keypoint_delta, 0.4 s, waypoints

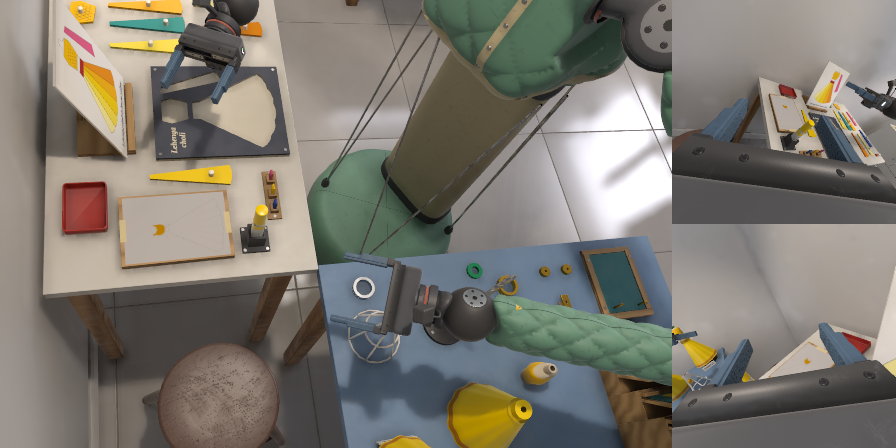R -73 897 664, -32 14 -94, -92 20 34, 90. L 213 900 304, -94 25 23, 15 -29 94, 94. Camera 1171, 20 89 41, 98 -22 0

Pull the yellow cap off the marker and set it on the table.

R515509486519513504513505492 L483474540498526490513520486
